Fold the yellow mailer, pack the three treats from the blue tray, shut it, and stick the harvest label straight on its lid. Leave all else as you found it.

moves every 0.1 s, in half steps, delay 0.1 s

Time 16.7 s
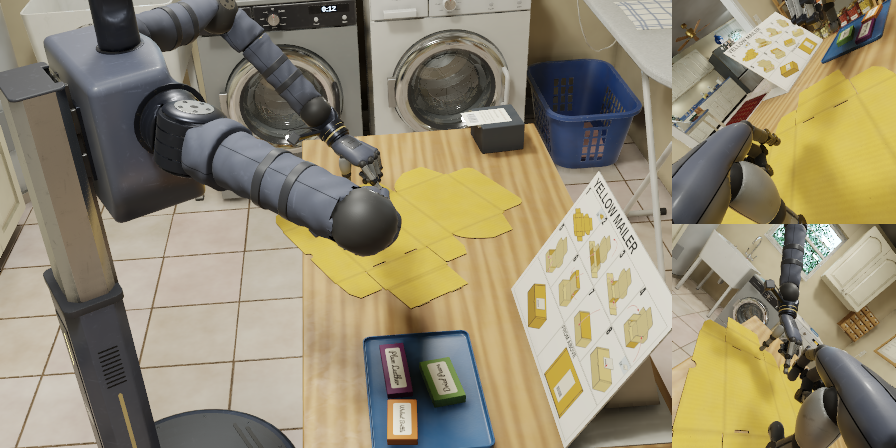C533 R495736613506589545487456589033t516513609i516580611m506543574r490540566l479539560e494662502 L498754671520596480433528568072t515512623i515394624m506457574r490460567l479461560e422657716

R483524507490474498500 L508530488512522511500e546504459
R484524509492472497500 L509522489511518509500e538504464
R484524509492472497500 L508522491511516509500e533506465
R483524507489472496500e529478563 L506522489511516509500e529508466
R483524507488472495500e523482562 L505522490509512508500e521512473
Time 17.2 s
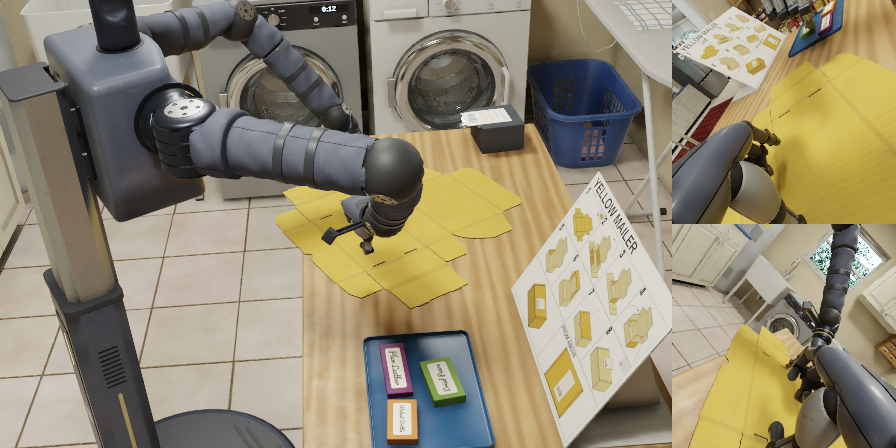C533 R491743615498592538464464586033t516513609i516580611m506543574r490540566l479539560e505652519 L500761669508599488445514582072t515512623i515394624m506457574r490460567l479461560e433658706

R482524510488472495500e523482568 L502526496e511524485
R484524512488470495500e520482573 L500526500e499528496
R482522510486468493500e516486569 L499522501e494524500
R484524512485470495500e512492564 L496528504e493528501
R487526512483470493500e509496564 L496530504e490532504
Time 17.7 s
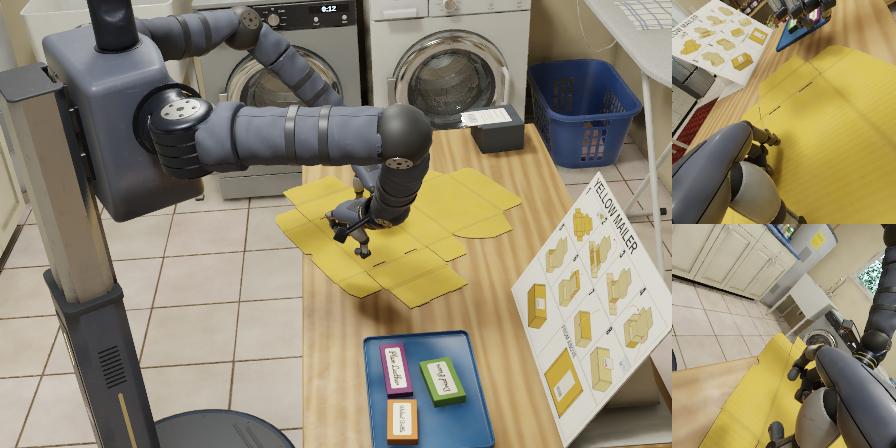C533 R486749616494596526439476576033t516513609i516580611m506543574r490540566l479539560e510647537 L501765667505600492447509585074t515515622i515394624m506457574r490460567l479461560e436662702

R487526512482468492500e506496567 L495532507t500496501e488534505
R486524515483468493500e503496570 Le485532508
R485524516483470493500e500498572 Lt499494502
R485522516482470492500e497500566 Lt499493502
R486522515484470490500e495500566
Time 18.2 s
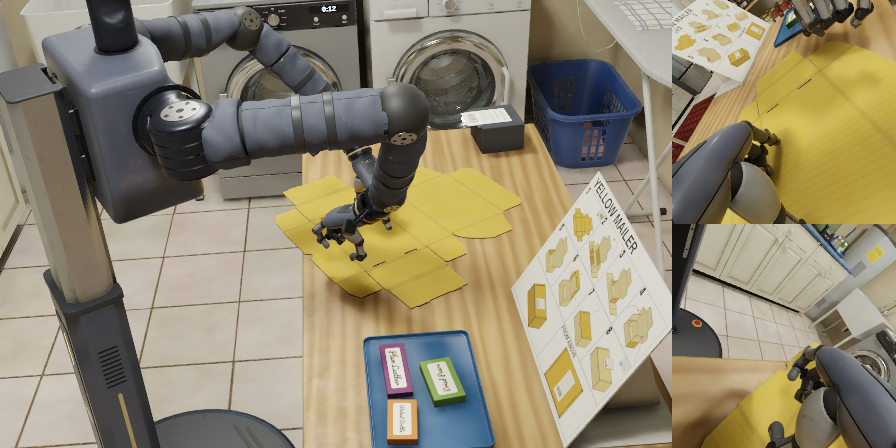C533 R481756618496600509418492557033t516513609i516580611m506543574r490540566l479539560e511647555 L501765667504600495447506584075t516515622i515394624m506457574r490460567l479461560e437662701

R486522515484470490500e492502566 Lt498493502
R487522512482472492500e489502563 Lt498493502
R489518512485476492500e488500556 Lt498492502
R491516511486480491500e487502552
R491516511488480492500e486504550
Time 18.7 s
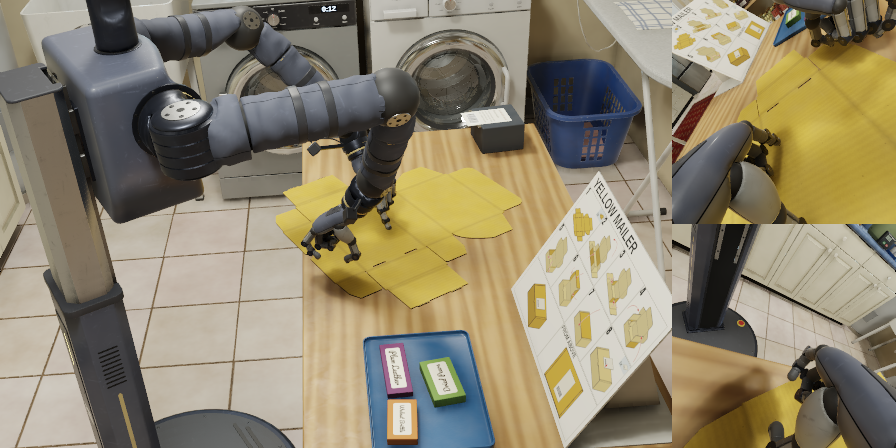C533 R477761620504600495406506534033t516513609i516580611m506543574r490540566l479539560e509648573 L501765668503600496447506584074t516514622i515394624m506457574r490460567l479461560e437662701

R491516511485478492500e483504553 Lt497492502
R489516512482476489500e480506555 Lt497491502
R491514511486480491500e482508546
R498508507493490495500e490500522
R503504503e498500504 Lt497491502
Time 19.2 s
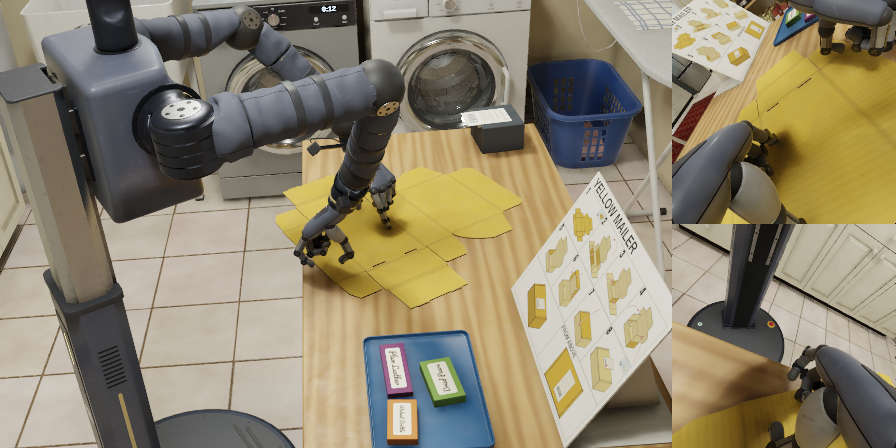C533 R474765621515598484403517515033t516513609i516580611m506543574r490540566l479539560e504650586 L501765668503600496447505584073t516513622i515394624m506457574r490460567l479461560e437661701

hold
Lt496493501
Lt496493501
hold
R505506506 Lt496494501
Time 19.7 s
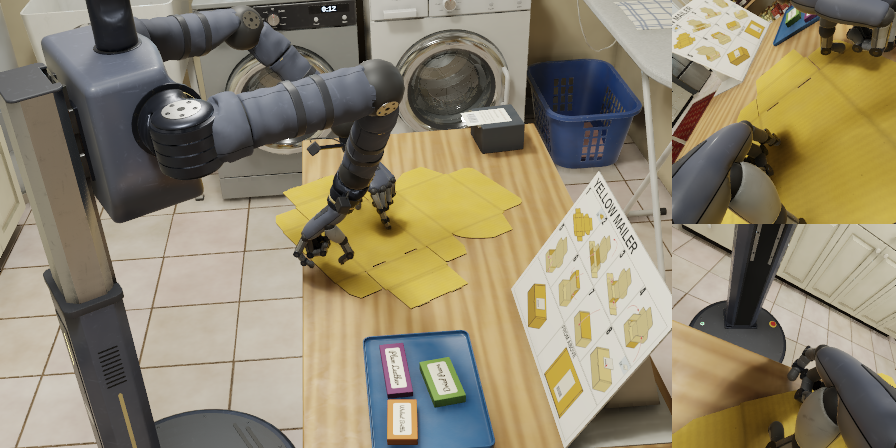C533 R474765621515598484403518515033t516513609i516580611m506543574r490540566l479539560e504650587 L501765668503600496446505584072t516513623i515394624m506457574r490460567l479461560e437661701

R508514506
R508520506e502524496
R505520506e503528492
R507514505e503522492 Lt495495500
R511508506e504514489
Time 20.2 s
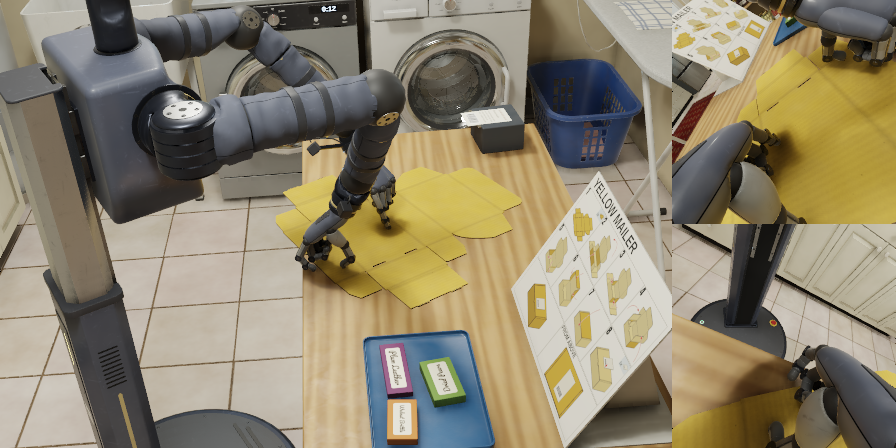C533 R475768622515598484403517514033t516513609i516579610m506543574r490540566l479539560e504654586 L501765668503600496446505584072t516513623i515394624m506457574r490460567l479461560e437661701

R515508508i499501501e504514489
R518508511500500500500e502512493 Lt494494501
R518508511e502512493
hold
Ri499501502 Lt496493501
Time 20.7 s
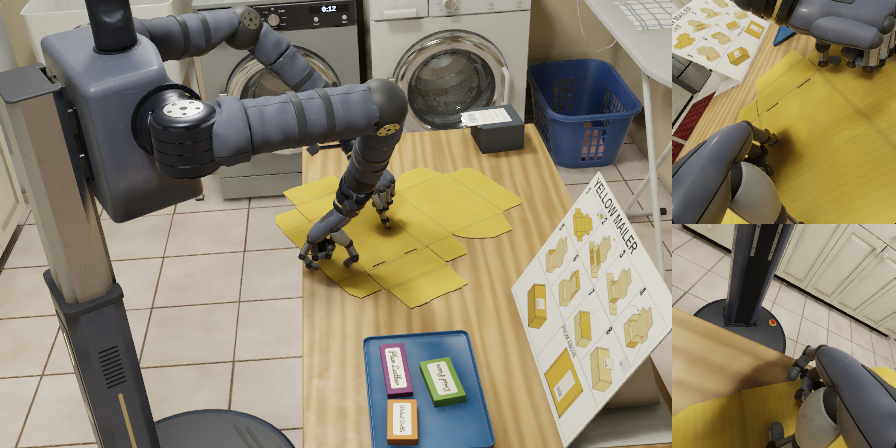C533 R477768623514598484402517514033t515513609i516580609m506543574r490540566l479539560e505657583 L501765668503600496446505584074t515514622i515394624m506457574r490460567l479461560e437661701

Ri498501502 Lt496493501
hold
Lt496493501
hold
Ri498502502
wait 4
Ri498502502
hold
hold
R510504505505502490500
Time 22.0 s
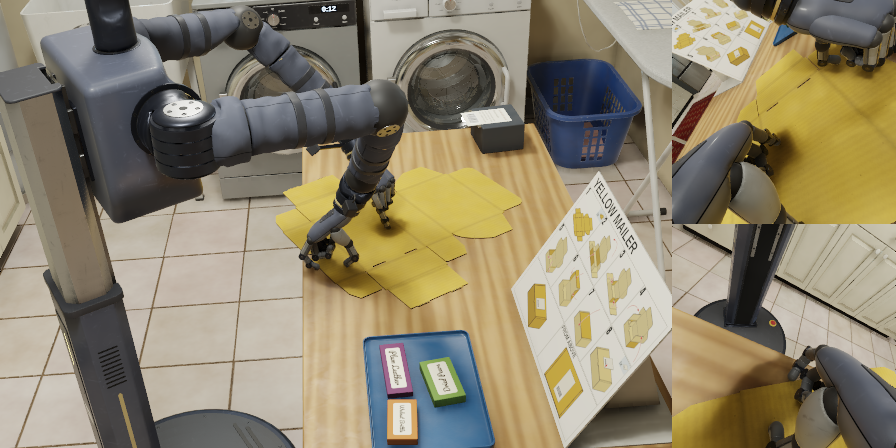C533 R477768623514598484402516514033t515513609i515580610m506543574r490540566l479539560e505657583 L501765668503600496446505584073t515513622i515394624m506457574r490460567l479461560e437661701

R508498506510502478500i497503502e501468501 Lt496493501
R507496507513502472500e498458510
R507496507515502471500i498501502e492452521
R505496506516500473500e492460518
R505496506516500473500i498499501e497474505
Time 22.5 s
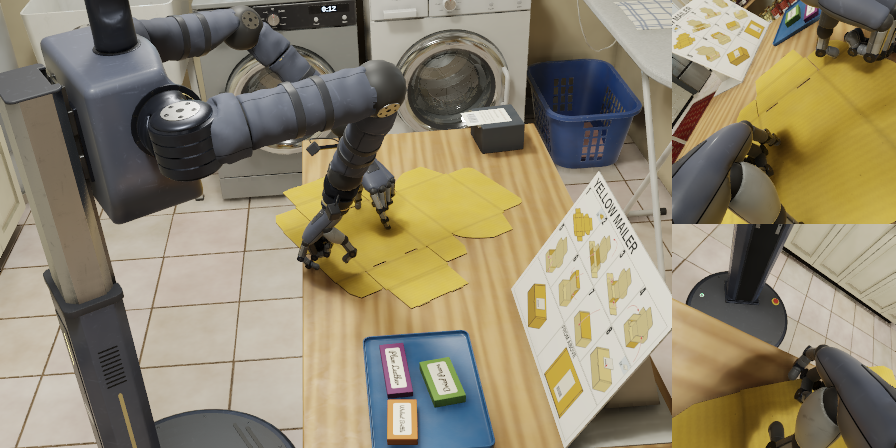C533 R477766622531595492407532516035t516513609i515582611m506543574r490540566l479539560e505649585 L501765668503600496446505584073t515513622i515394624m506457574r490460567l479461560e437661701

R507494507516502475500e499486501
R505494506513502478500e505494490 Lt497494501
R507490507508502485500i499497499e508500482
R509488510505502493500e508504479
R511484512i499495498e505498485
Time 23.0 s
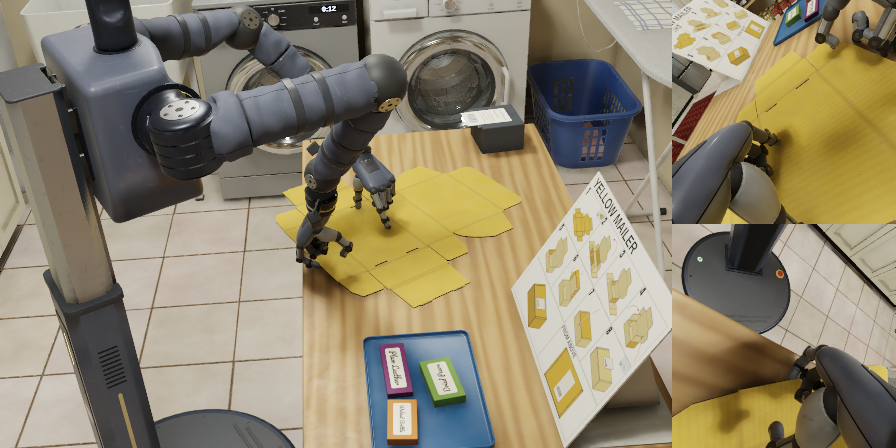C533 R477763622550587504415548521035t516513609i515583612m506543574r490540566l479539560e505646583 L501765668503600496446505584073t515513622i515394624m506457574r490460567l479461560e437661701

R512480511e505490485
R511478509i500499499e507488481
R515474508498500504500i500501500e509496471
R522474513495500510500i500501500e511498467
R530474516489500515500e511506467
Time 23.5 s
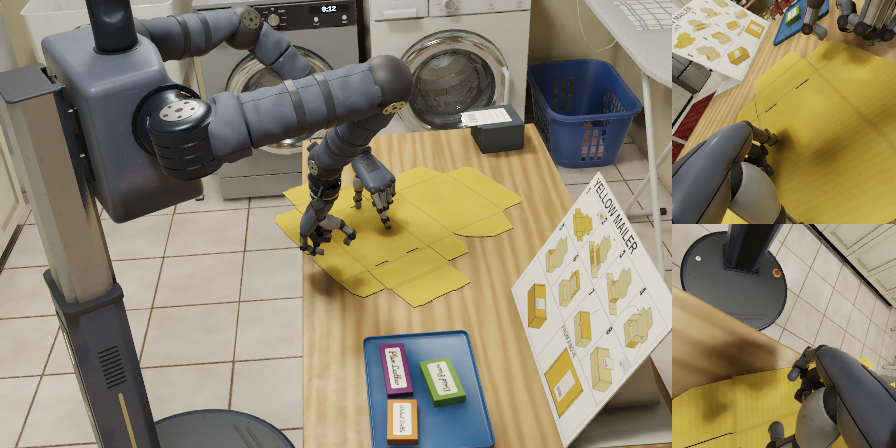C533 R480757624549587503414547521033t515513609i515580611m506543574r490540566l479539560e507644578 L501765668503600496446505584073t515513622i515394624m506457574r490460567l479461560e437661701

R533476519489502521500e511524464
R533482522492504521500e513542457
R537488521494508521500
R544494520497512521500
R547504523500516521500
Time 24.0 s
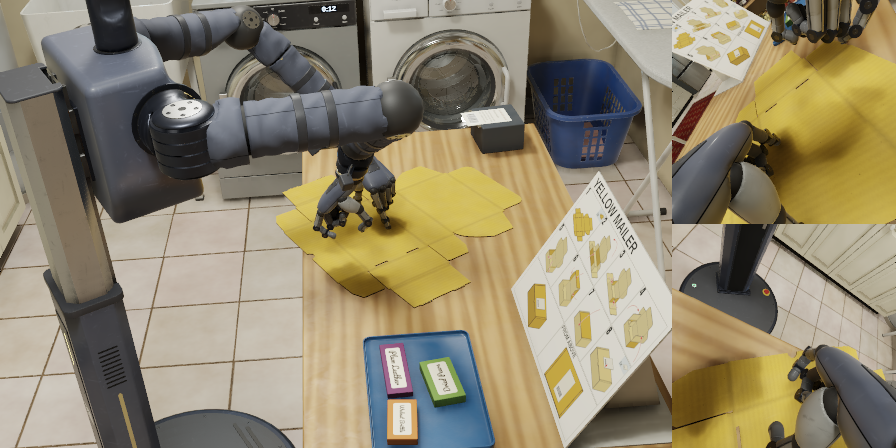C533 R488751628532595495408532523033t515513609i515580611m506543574r490540566l479539560e510651568 L501765668503600496446505584073t515513622i515394624m506457574r490460567l479461560e437661701

R548512524497518521500
R547516523497518518500
R544518523501518513500
R540522521502516506500
R537526521504512502500
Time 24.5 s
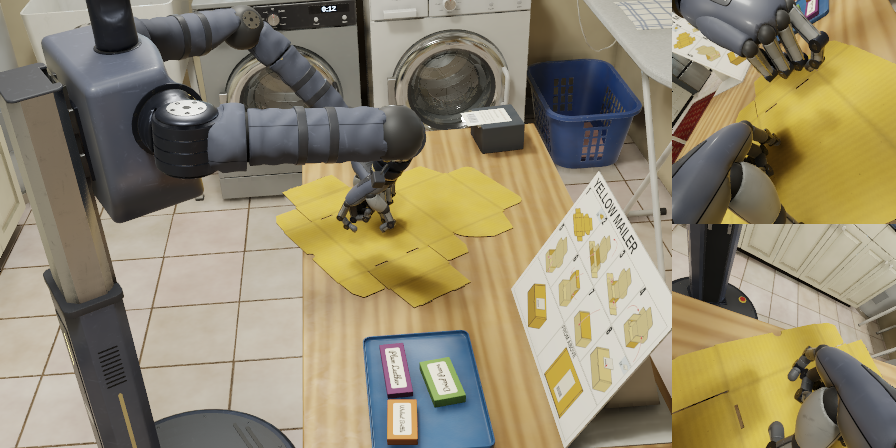C533 R499754633515598491409517538033t515513609i515580611m506543574r490540566l479539560e510661566 L501765668503600496446505584073t515513622i515394624m506457574r490460567l479461560e437661701

R533530519504508499500
R527528516
R519522513
R511514509
R505508506
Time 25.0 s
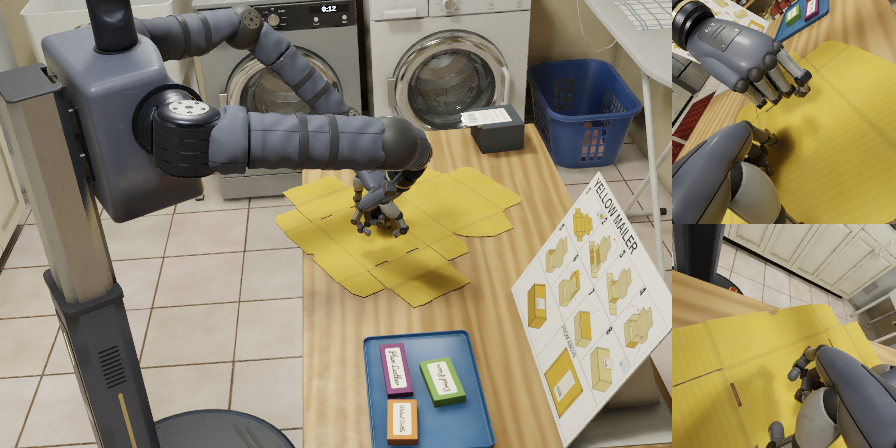C533 R505760637515599493411517542033t515513609i515580611m506543574r490540566l479539560e508667568 L501765668503600496446505584073t515513622i515394624m506457574r490460567l479461560e437661701

R507506505
hold
hold
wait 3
R505506506
R507506507
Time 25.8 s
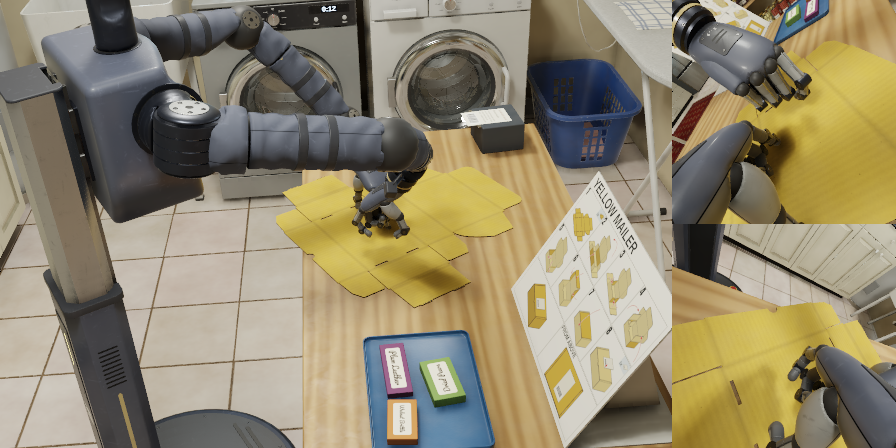C533 R505760637515599493411517542033t515513609i515580611m506543574r490540566l479539560e508668569 L501765668503600496446505584073t515513622i515394624m506457574r490460567l479461560e437661701

R505506506
hold
hold
hold
R489486496
R474468486
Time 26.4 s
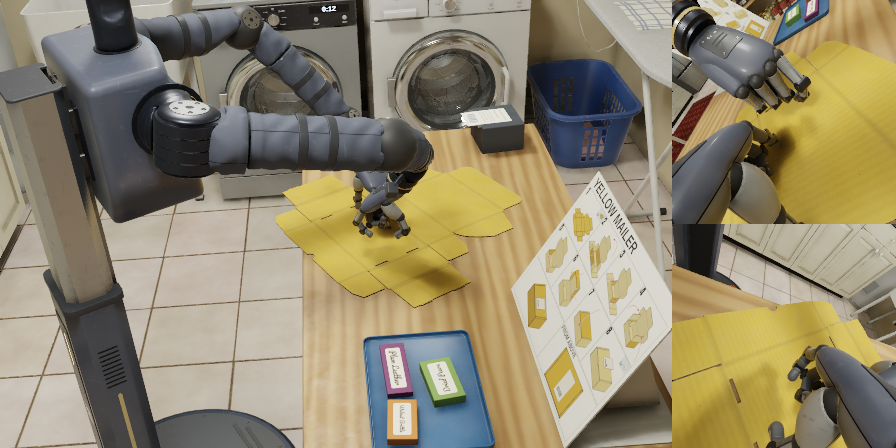C533 R506761637515599493411517542033t515513609i515580611m506543574r490540566l479539560e508668569 L501765668503600496446505584073t515513622i515394624m506457574r490460567l479461560e437661701

R463466479
R459476475
R463488461
R472500447
R485508447
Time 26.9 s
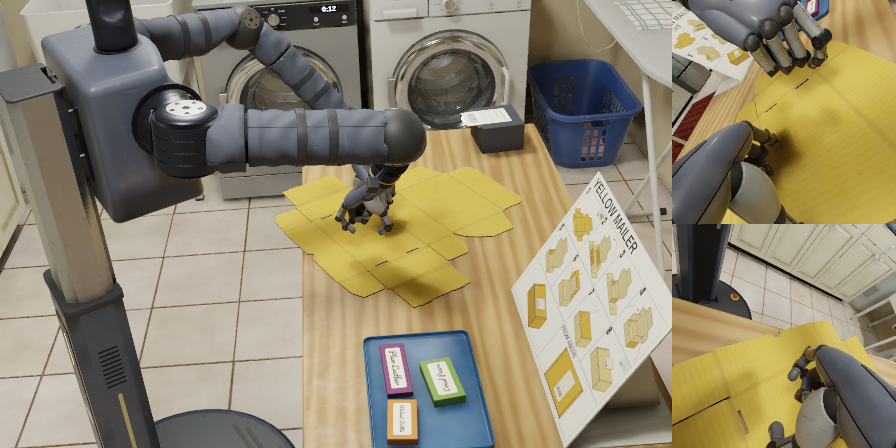C533 R496753630516599493411517542033t515513609i515580611m506543574r490540566l479539560e510660560 L501765668503600496446505584073t515513622i515394624m506457574r490460567l479461560e437661701

R494510454
R493498471500506503500
R488480484502512506500
R486472491504518507500
R486476491504522510500
